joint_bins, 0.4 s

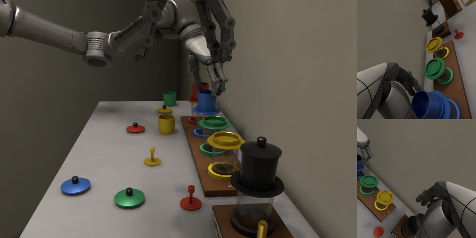R joints 82 55 -54 89 -106 76 -148, 685 -120 295, 0 0 -100, 94 34 0, 104, tips 9 -10 133, 25 112 135, 7 113 135, -11 113 131. L joints 50 46 -31 97 61 -75 -9, 747 249 157, 16 13 -98, -65 76 0, 54, tips 13 -14 134, 26 -85 135, 7 -84 135, -11 -46 60. Torso joints 679. Camera 704 -569 344, -4 95 -32, 100 5 2

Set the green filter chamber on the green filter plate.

128 128 128 128 128 128 128 255 128 128 128 128 128 128 128 128 128 128 128 128 124 152 148 133 159 117 115 164 128 130 128 128 125 128 128 125 128 128 129 134 128
